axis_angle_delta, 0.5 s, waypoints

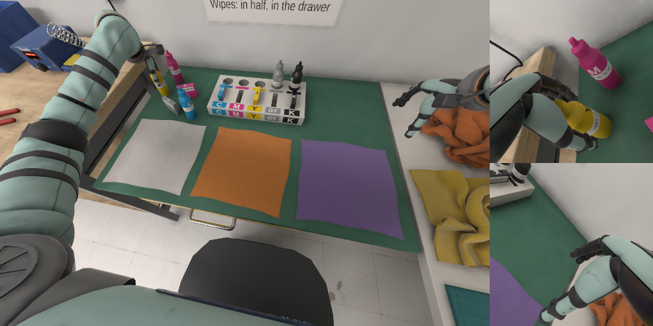R 520 -291 942, 0 0 -100, 100 0 0, 81, tips 13 -8 104, 18 86 105, 3 86 106. L 687 440 872, 0 0 -100, -86 -50 0, 60, tips 13 -3 105, 18 -75 105, 3 -75 105. Base. Head 10 48. Camera 197 14 1241, 45 12 -89, 17 -98 -4

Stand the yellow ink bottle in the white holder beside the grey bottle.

right position: 0.0 0.0 0.0; gripper: 8.0; thumb: 0.0 0.0 0.0; index: 0.0 0.0 0.0; middle: 0.0 0.0 0.0
left position: 0.0 0.0 0.0; gripper: 4.5; thumb: 0.0 -0.7 0.0; index: 0.0 0.9 0.0; middle: 0.0 1.0 0.0
